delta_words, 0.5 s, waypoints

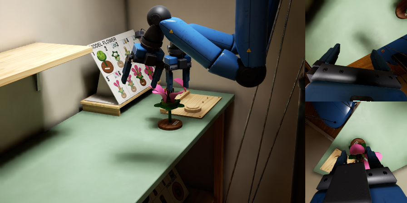R 80 479 1506, -1 100 0, -90 -1 -44, 61. L -59 387 1278, -32 94 11, 91 28 30, 94. Base. Camera 665, -1 34 94, 100 4 0

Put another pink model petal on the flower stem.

R left 23 up 17 away 73 tipnear 4 cw 29 tipleft 11 open 9 L right 0 B500500500
